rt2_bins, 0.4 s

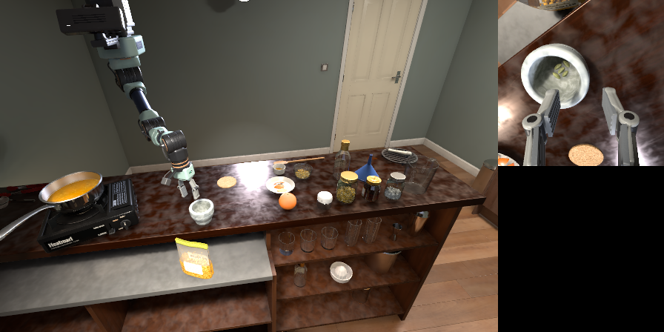R 556 291 1174, 4 8 -100, -51 -86 -9, 48. Base. Camera 1388 464 1786, -85 7 -52, 12 99 -5

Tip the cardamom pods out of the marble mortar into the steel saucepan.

0 128 128 124 128 128 128 127 128 128 128
